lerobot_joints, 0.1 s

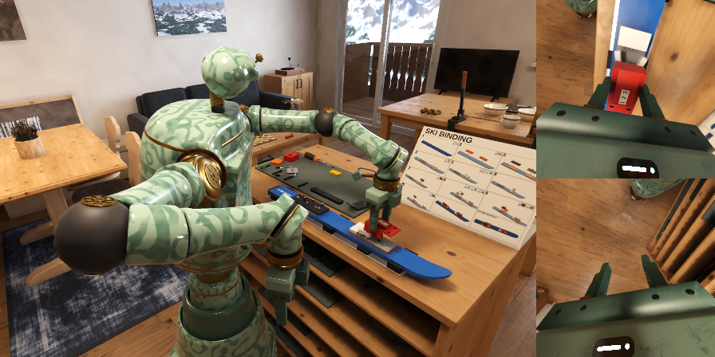R joints 32 108 -32 143 119 -86 79, 281 -372 129, 0 0 -100, 17 98 0, 54. L joints 98 3 -95 67 126 -103 51, 532 -18 101, -3 -1 -100, 72 70 -2, 49. Torso joints 298. Base. Camera 321 -848 653, -12 89 -44, 99 11 -4
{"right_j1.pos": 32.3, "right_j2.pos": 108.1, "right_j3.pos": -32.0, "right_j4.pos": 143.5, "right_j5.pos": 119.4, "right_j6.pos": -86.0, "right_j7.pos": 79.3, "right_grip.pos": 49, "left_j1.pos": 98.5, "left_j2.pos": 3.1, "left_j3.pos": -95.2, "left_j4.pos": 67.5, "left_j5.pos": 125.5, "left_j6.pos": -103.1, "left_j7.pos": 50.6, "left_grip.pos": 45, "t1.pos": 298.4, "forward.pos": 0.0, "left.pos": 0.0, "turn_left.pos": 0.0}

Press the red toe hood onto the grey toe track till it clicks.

{"right_j1.pos": 32.1, "right_j2.pos": 107.9, "right_j3.pos": -31.8, "right_j4.pos": 143.4, "right_j5.pos": 119.5, "right_j6.pos": -86.2, "right_j7.pos": 79.4, "right_grip.pos": 49, "left_j1.pos": 98.5, "left_j2.pos": 3.4, "left_j3.pos": -95.7, "left_j4.pos": 68.3, "left_j5.pos": 124.2, "left_j6.pos": -102.3, "left_j7.pos": 51.9, "left_grip.pos": 36, "t1.pos": 298.2, "forward.pos": 0.0, "left.pos": 0.0, "turn_left.pos": 0.0}
